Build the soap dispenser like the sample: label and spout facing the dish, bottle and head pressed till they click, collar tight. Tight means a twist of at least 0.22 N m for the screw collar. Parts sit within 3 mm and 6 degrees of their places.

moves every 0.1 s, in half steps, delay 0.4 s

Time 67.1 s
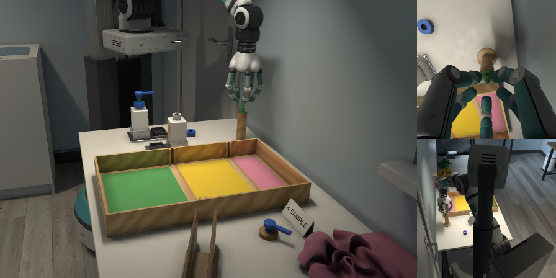C523 R529590564500600500567500426033t500476646i524493647m514520646r486520647l477492646e469476630

R502528501
R502536501
R498534499t500501500i498500500m499499500r501499500l501500500
R497524501t500502499i496501498m498497498r503496498l503501498
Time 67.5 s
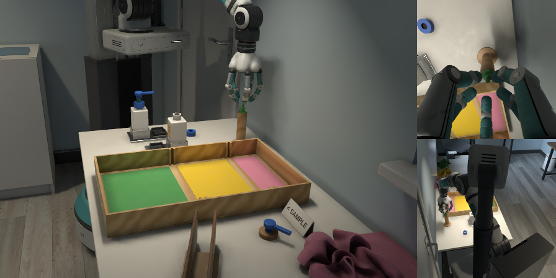C523 R528590564500600500567500425033t500476646i524493647m514520646r486520647l477492646e469476630

R497514501t500507497i489503495m494491496r507490495l510503496
Rt500501500i498500499m499499500r501498499l501500500
Rt500505498i493502497m496494497r504494497l507502497
Rt500497502i504499503m502503503r498503503l496499503
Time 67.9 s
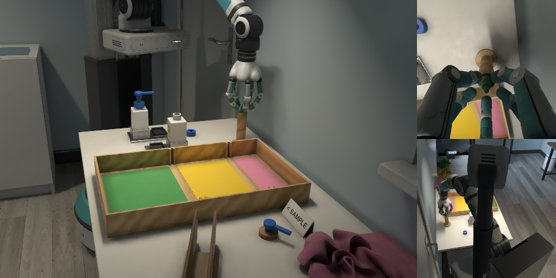C523 R529598564500600500567500425032t500476646i523493647m514519646r486519647l477492646e471480628

Rt500501501i500500502m500500502r500500502l500500502
Rt500501502m500500503r500500503l500500503
Rt500504501i497501501m498497501r502497501l503501501
Rt500504500i496501500m497496500r503496500l505502500
Rt500505500m496495500r504495500l506502500
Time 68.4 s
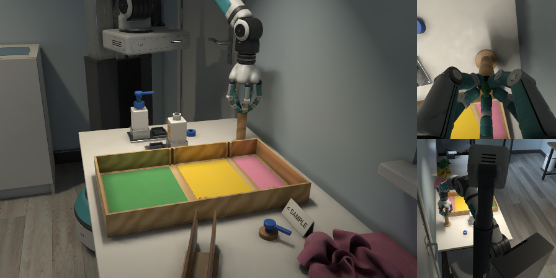C523 R529599564500600500567500425022t500480645i517494645m511515645r490514645l482494645e471481628

Rt500505500i495502500m496495500r504495500l506502500
Rt500505500m496495499r504495499l506502499
Rt500501500i496502500m497496499r501499499l506502499
Rt500504497i495502497m496494496r505494496l507502496
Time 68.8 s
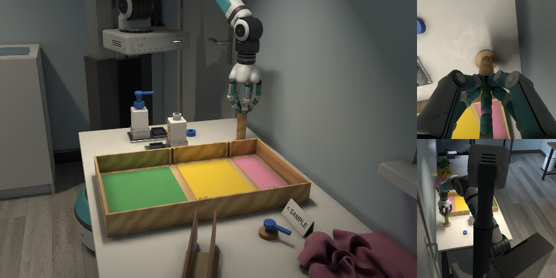C523 R529599564500600500567500425016t500483647i516495646m510513647r491512647l484495647e471481628

R497500501t500510493i487504491m491487490r510487490l514505490
Rt500516490i479507485m486481484r514480484l522507484
Rt500516490i478507484m485481483r514480483l522507484
Ri479507485m486481484r514481484
hold
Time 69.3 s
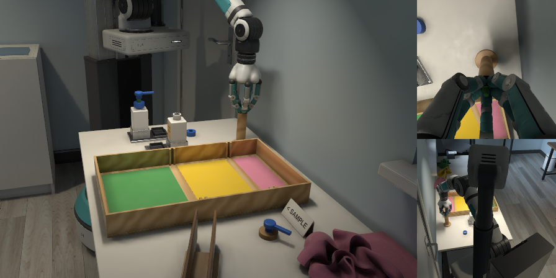C523 R529599564500600500567500425011t500485647i513496648m508510648r493510648l488496648e471481628

Ri480507486
hold
R497494501
R497472501
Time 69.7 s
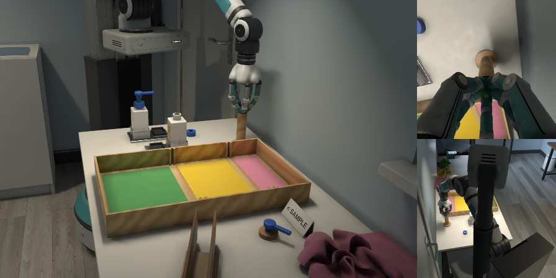C523 R529599564500600500567500425008t500487646i512496646m507509646r494509647l489496646e471481628

R497448501
R497424501
R497412501
R497406501
R496408500
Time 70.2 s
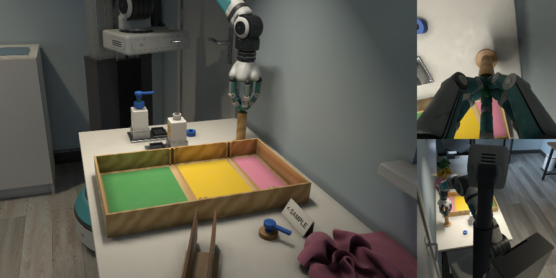C523 R529595564500600500567500425008t500487646i512496646m507509646r494509647l489496646e471480628

R488420497500496500500
R471438494500492500500
R441464484500488500500
R413484476500486500500t500515491m486482485r513481485
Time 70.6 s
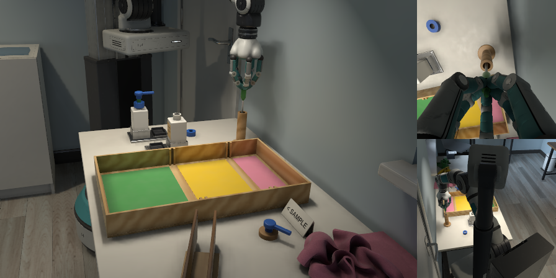C523 R529577564500600500567500425008t500487646i512496646m507509646r494509647l489496646e467472632

R398498471500482500500
R391502470500480500500
R390502469499480502500
R389502470499480502500
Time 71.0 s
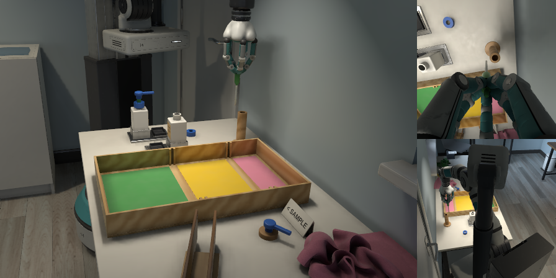C523 R520566562500600500572500430008t500487646i512496646m507509647r494509647l489496646e461466635

R390502471500480500500
R395502472500482500500
R415502477499486502500
R440500486499490502500
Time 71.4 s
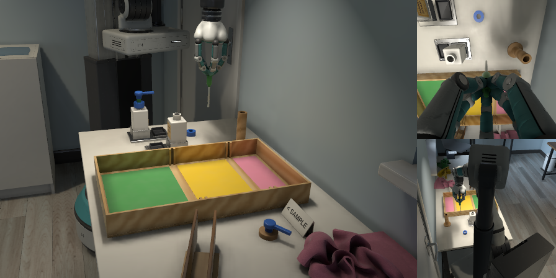C523 R497566555500600500581499441008t500487646i512496646m507509647r494509647l489496646e451461635

R469498493
hold
hold
hold
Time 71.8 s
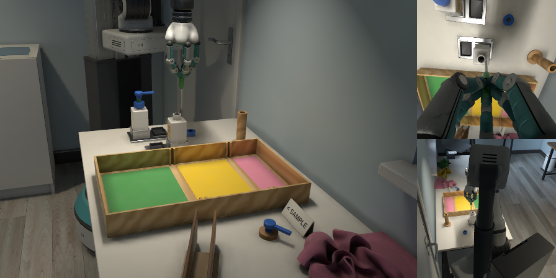C523 R479567549501600500587499451008t500487646i512496646m507509647r494509647l489496646e443459633

hold
hold
R501498503
hold
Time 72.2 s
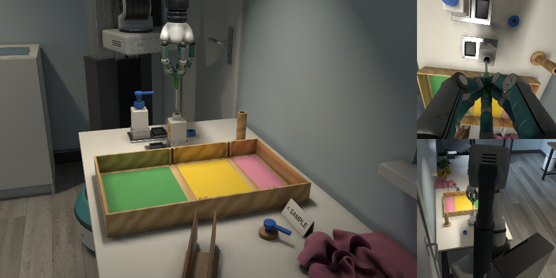C523 R475567548500600499588500453008t500487646i512496646m507509647r494509647l489496646e441459633

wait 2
R499510502i479507485r512480485l521508485
R497526501499500497500
R497546501
R497560501
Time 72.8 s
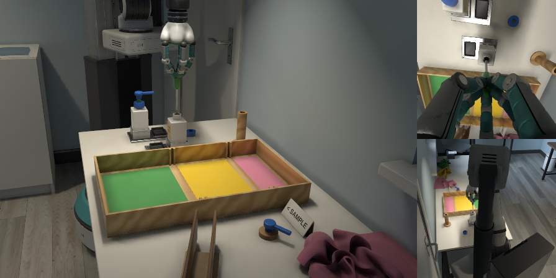C523 R475567548500600499588500453008t500487646i512496646m507509647r494509647l489496646e441459633

R499566502
R499564502
R499550502
R498536503
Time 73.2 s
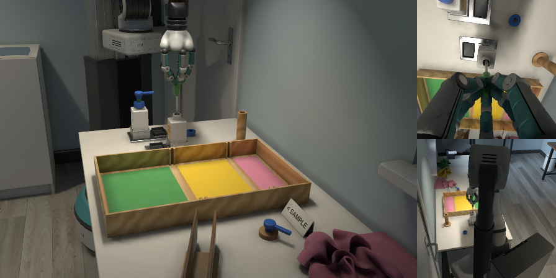C523 R475575548501600499588499453008t500487646i512496646m507509646r494509647l489496646e442460631

R499526502
R499522502
R497512501
hold
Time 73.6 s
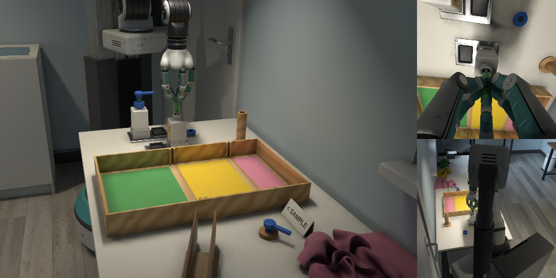C523 R475586548501600499588499453008t500487646i512496646m507509646r494508647l489496646e444465626

hold
R499498502
R499500502
R499510502
